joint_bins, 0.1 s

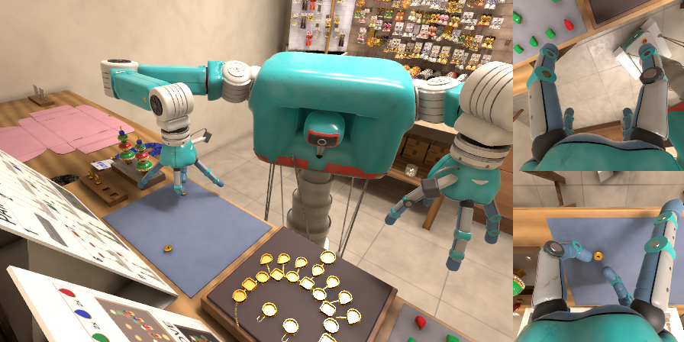R joints 67 81 -52 126 96 -92 42, 380 -309 20, 1 0 -100, 94 34 1, 24, tips 0 -20 110, 92 0 112, 0 17 110, -96 0 109. L joints 92 55 -58 94 -80 105 -28, 485 202 120, -1 0 -100, 0 -100 0, 126, tips 0 73 123, 73 0 123, 0 -73 123, -73 0 123. Torso joints 313. Base. Camera 893 -3 431, -83 -20 -53, -25 97 3

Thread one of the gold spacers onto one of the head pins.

128 128 128 128 128 128 128 51 128 127 127 128 128 128 128 127 128 128 128 128 128 128 128 128 128 128 128 255 128 128 128 128 128 128 128 128 128 128 128 128 128 128 128 128
